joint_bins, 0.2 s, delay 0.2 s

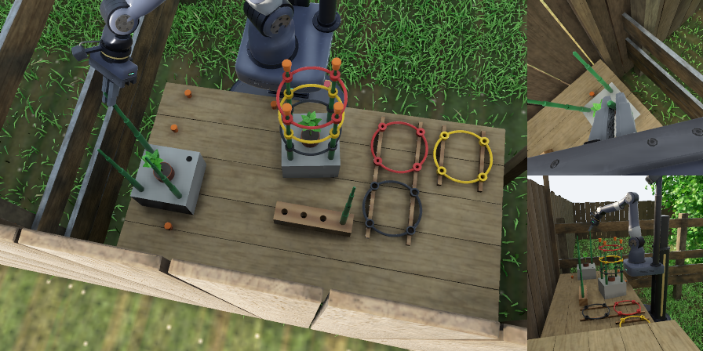R joints 45 12 90 15 44 154, 444 -320 1111, 54 -27 -80, -45 -89 1, 6. Torso joints 469. Base. Camera 898 245 2087, -31 -14 -94, -20 98 -8

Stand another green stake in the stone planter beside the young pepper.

128 134 137 134 114 120 0 128 128 128 128
